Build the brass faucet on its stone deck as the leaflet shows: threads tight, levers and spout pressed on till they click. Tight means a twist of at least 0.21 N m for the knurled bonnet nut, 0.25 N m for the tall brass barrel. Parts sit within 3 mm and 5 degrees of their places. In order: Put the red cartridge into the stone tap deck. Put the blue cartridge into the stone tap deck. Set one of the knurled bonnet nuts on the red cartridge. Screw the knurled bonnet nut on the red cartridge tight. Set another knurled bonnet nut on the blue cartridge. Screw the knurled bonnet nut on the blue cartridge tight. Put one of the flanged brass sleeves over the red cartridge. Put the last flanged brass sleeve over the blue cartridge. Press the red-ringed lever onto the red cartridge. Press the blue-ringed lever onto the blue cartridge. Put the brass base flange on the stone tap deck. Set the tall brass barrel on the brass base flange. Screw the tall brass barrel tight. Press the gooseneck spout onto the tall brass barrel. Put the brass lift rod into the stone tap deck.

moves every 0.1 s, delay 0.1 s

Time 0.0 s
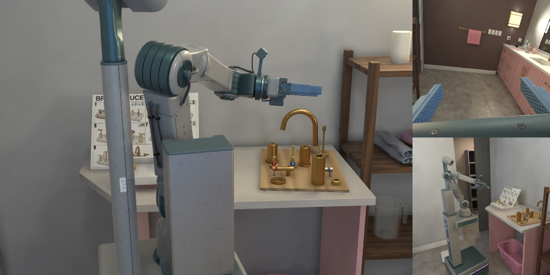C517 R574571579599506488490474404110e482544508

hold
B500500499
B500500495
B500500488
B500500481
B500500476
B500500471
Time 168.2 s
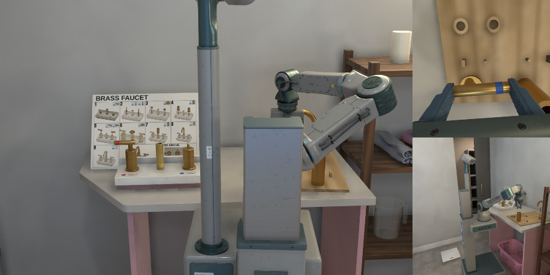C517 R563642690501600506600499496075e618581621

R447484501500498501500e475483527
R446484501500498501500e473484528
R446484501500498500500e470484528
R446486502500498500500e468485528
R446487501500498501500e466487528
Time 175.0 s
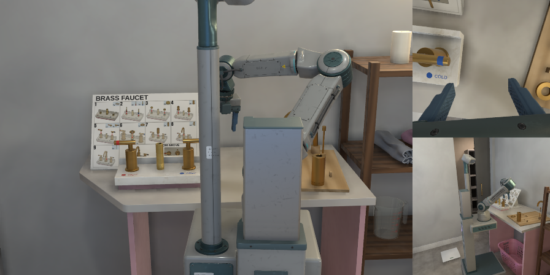C517 R517629684492596525596500529076e602571634

R552509487509489503500
R551511488509488503500
R551512488508488504500
R550515488508489504500e542561448
R549518489508489504500e535568448
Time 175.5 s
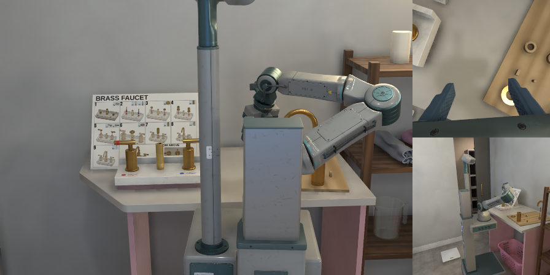C517 R545635678479590538587500549076e630597609

R546523490508489505500
R541529491508489505500
R528536496507489505500
R513541502506491504500
R501539507503495502500e499542495
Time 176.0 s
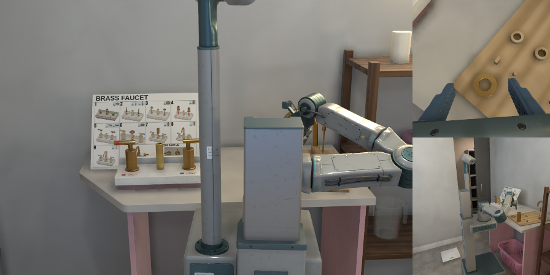C517 R563652675463582544576500565076e638633586

R496531507e499528505
R496517505500500500500e499511505
hold
R500500500
hold
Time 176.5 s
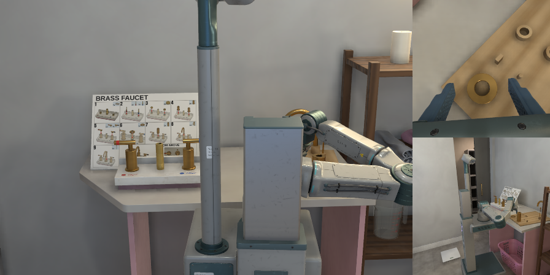C517 R562661677462581544575500566076e638640587

R499502500
R497509502
R496517504
R495521506e499513505
R495520506e499514505
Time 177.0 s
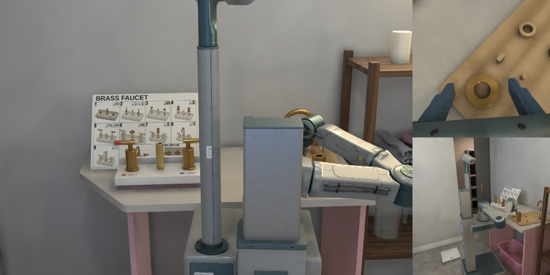C517 R560667679462581544575500566076e637643589

R496515505e498511506
R497511503
hold
R500502500
hold
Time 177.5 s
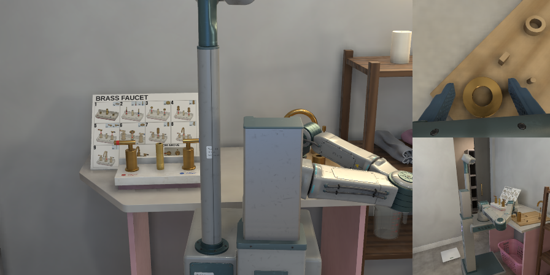C517 R559672680462581544575500566076e637647590

R500500500500500500460
R500500500500500500460
R500500500500500500460
R500500500500500500490
R500500500500500500490
R500500500500500500490
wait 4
R497485500500501500500
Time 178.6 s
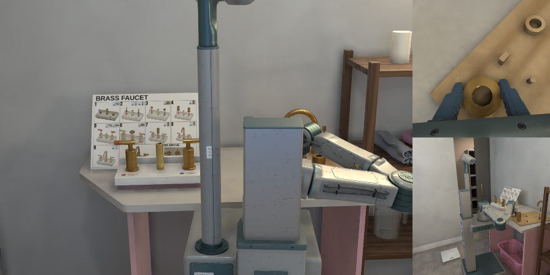C517 R559672680462581544575500566051e637647590

R492469501e503476514
R482460503500502499500e503468527
R471459504500503500500
R463462505500503500500
R458465505500503500500e491457548
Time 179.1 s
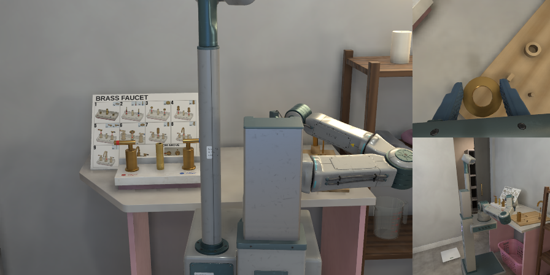C517 R547653682464582545578500562051e637628605

R455469506500503500500e486459551
R454472506500503501500e480458549
R453474506501503501500e475456546
R452475506501504500500e470457547
R450477507500503500500
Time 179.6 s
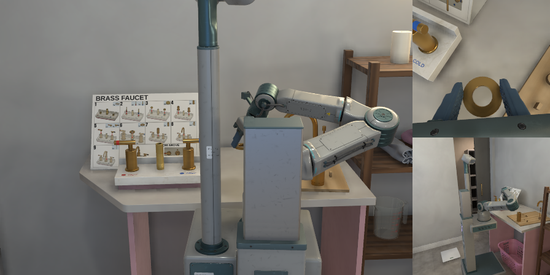C517 R522638684467581548582499557051e625605631

R450480507500503500500
R450482507500503500500e456463538
R449483506501503500500e453467536
R448484507501503501500e450470532
R447486507501503501500e448471528
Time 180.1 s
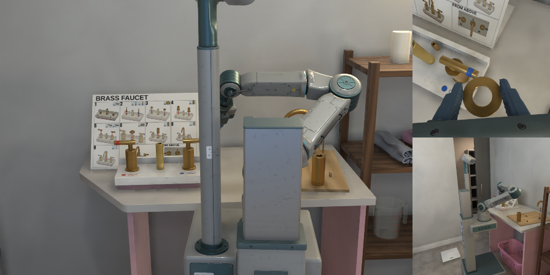C517 R495628687470581550585499552051e600585651

R447489507500503500500e446474525
R447491507500503500500e445479522
R447495507500503500500e444484519
R448501507501503501500e444488517
R452511506501503501500e449495516
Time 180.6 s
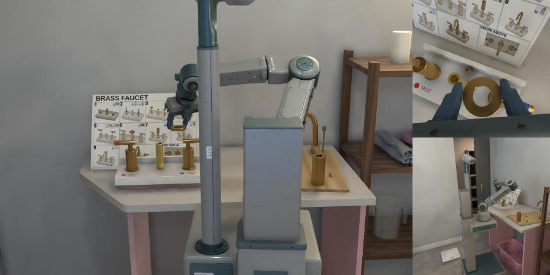C517 R466625690473581551588500547051e570575661

R460520505500503500500e456502516
R476526503500502500500e472507513
R491526502e487508509
R500517500e497506505
hold
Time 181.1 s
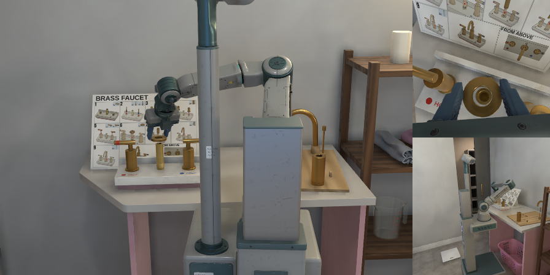C517 R454636692474581553590500545051e556577667

R501501500500501500500
hold
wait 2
R500501500
R500503501499500500500
R500504501
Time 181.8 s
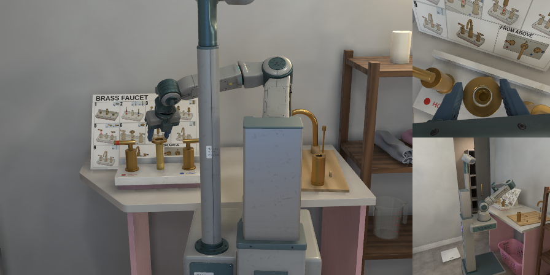C517 R454636692475581553590500544051e556577667

R500505500
R500506499
R500506500
R500505500
R500503500
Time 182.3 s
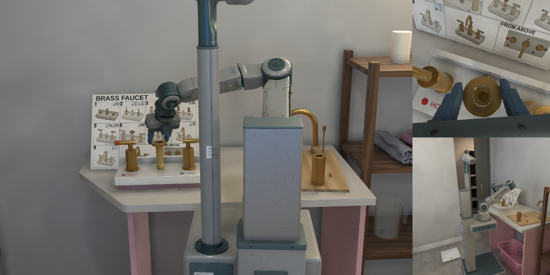C517 R454639692475581552590500544051e556578668

hold
hold
R501502500
R501510500
R500521500e499511507
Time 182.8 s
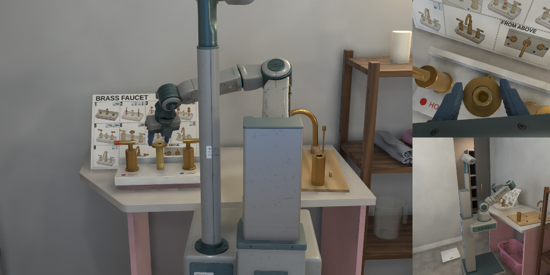C517 R455642692475581552590500544051e556579668

R500530499
R500535500
R501532500
R500528499e497515509
R500521499
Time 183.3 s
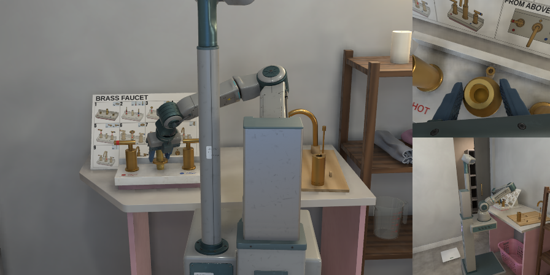C517 R454658692475581552590500544051e553586673

R500514500
R501507499
hold
hold
R500501500
R500501500500500500517
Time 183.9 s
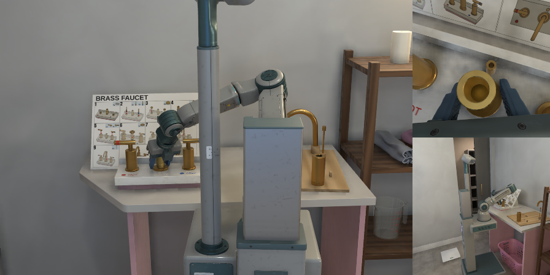C517 R454662692475581553590500544051e553588674

R500500500
hold
hold
hold
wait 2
R503483495
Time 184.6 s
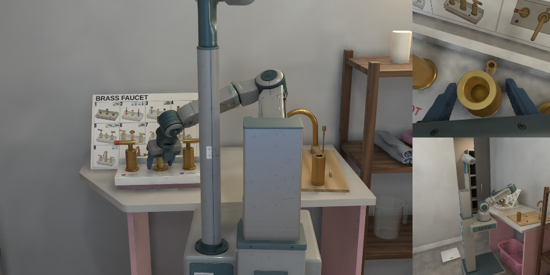C517 R454662692475581552590500544068e553588674

R505466490500499500500e511481488
R506455488502495501500e519479485
R507452489504490502496e528481483
R513451491505485503500e541485480
R521452491506483504500e552493478
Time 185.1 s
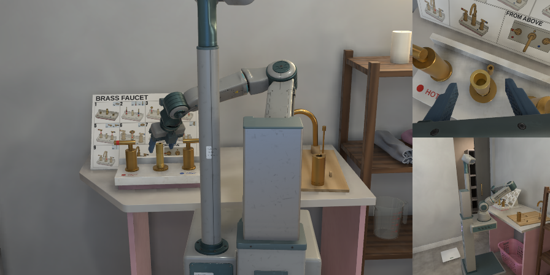C517 R458639687465578552583500556064e565579666

R532458492506484505500e561503475
R539465491505486505500e565514474
R545472490504488504500e566523473
R549477490504489504500e564530470
R552482490503491504500e561536466
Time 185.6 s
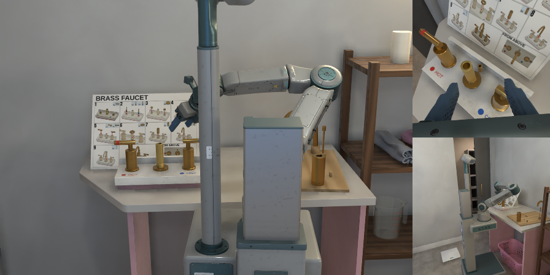C517 R480621682447569548567500574064e599586652

R553486490502493503500e556539464
R554490491502495503500e550542461
R554494491502496502500e544544460
R556497492501498501500e538545459
R556498492500500501500e532543457
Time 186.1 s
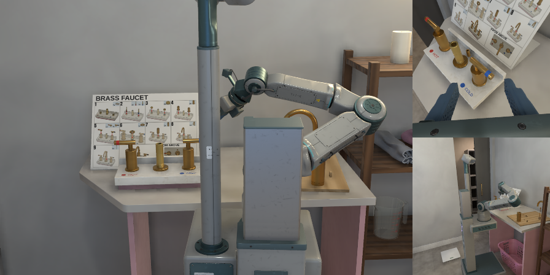C517 R509616677439565546560499580064e625608632

R556501492500503501500e525539455
R557503492499504500500e521537454
R557505493499506499500e517534453
R557507494498508499500e512528452
R557510494498510498500e509513441
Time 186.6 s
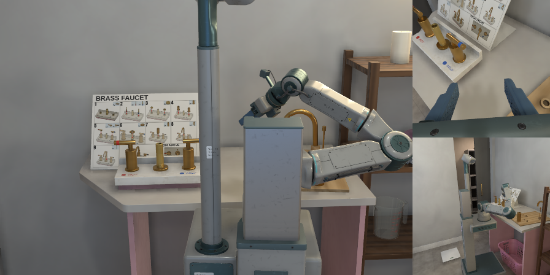C517 R539617674443565551567500574064e636627607

R558511495498511498500e507509439
R557512494497513498500
R557516495496516498500e498515455
R556518496496517497500e496513460
R554521496496518497500e495513462
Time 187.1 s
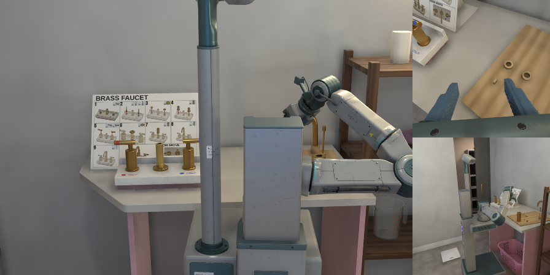C517 R570625672460569560583500555064e638634579

R550523496495519497500e494508467
R545525497494520497500e495506472
R538528499494519497500
R531531500495518498500
R520531502496516499500
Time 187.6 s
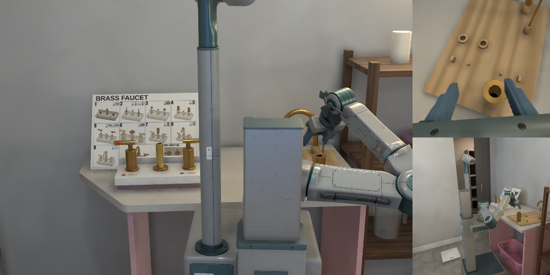C517 R593639671484576563597500524064e635638565

R510528503496513499500e499503499
R503517503e500501503
Re500500502
R500501500500501500500
hold
